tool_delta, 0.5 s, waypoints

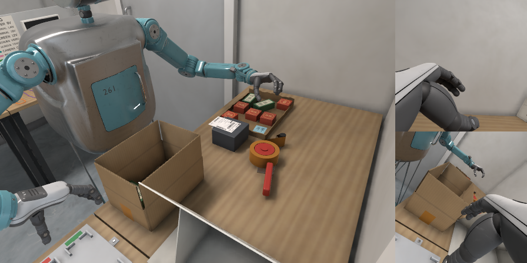R -302 440 332, 11 98 15, 67 -19 72, 96, tips 15 -12 123, 21 106 124, 4 106 125. L 244 444 866, -5 41 -91, -80 53 28, 54, tips 15 -12 124, 21 -81 125, 4 -81 125. Base. Camera 645, -4 57 82, 100 6 0

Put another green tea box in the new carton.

R500500501499500500500t500500500i500500500m500500500 L403593374454472503501t500501500i500500500m500500501 B500499500
